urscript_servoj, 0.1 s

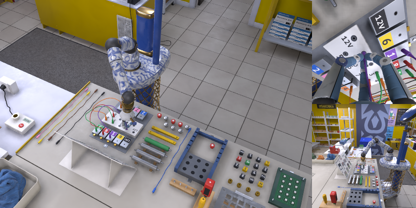R joints -9 51 35 86 -37 55 115, 520 266 903, 3 -5 -100, 53 -85 6, 4, tips 0 -9 146, 9 5 147, -9 5 146. Torso joints 573. Base. Camera 1516 964 2382, -62 -31 -72, -49 87 4
servoj([-0.1604, 0.8889, 0.6047, 1.5060, -0.6512, 0.9521, 1.9998])
rq_move(248)
set_thumb([0.000, -0.009, 0.146])
set_index([0.009, 0.005, 0.147])
set_middle([-0.009, 0.005, 0.146])
set_torso([0.573])
set_base([0.000, 0.000, 0.0000])

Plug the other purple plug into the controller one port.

servoj([-0.1585, 0.8850, 0.6066, 1.5052, -0.6453, 0.9573, 1.9951])
rq_move(240)
set_thumb([0.000, -0.013, 0.146])
set_index([0.012, 0.007, 0.147])
set_middle([-0.011, 0.007, 0.146])
set_base([0.000, 0.000, 0.0003])
